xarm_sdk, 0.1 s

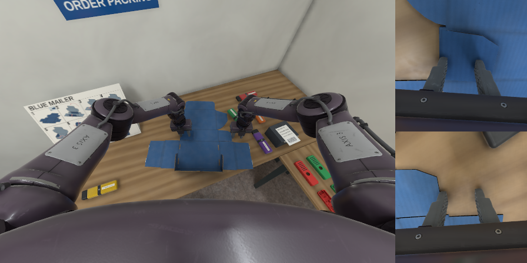R 563 -236 12, 0 0 -100, -2 -100 0, 39. L 572 75 19, -1 -14 -99, -3 -99 14, 39. Base. Head 0 57. Camera 122 -2 757, 54 0 -84, 0 -100 0
right.set_servo_cartesian([563.2, -235.7, 12.1, 179.9, -0.1, -1.1])
right.set_gripper_position(305)
left.set_servo_cartesian([571.6, 75.0, 19.0, 171.9, 0.2, -1.6])
left.set_gripper_position(305)
base.move(0.0, 0.0, 0.0)
head.move(0.1, 57.4)

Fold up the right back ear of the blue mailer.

right.set_servo_cartesian([563.2, -229.6, 9.0, 180.4, 0.0, -1.1])
right.set_gripper_position(311)
left.set_servo_cartesian([570.8, 74.2, 12.1, 171.5, 0.3, -1.9])
left.set_gripper_position(306)
base.move(0.0, 0.1, 0.0)
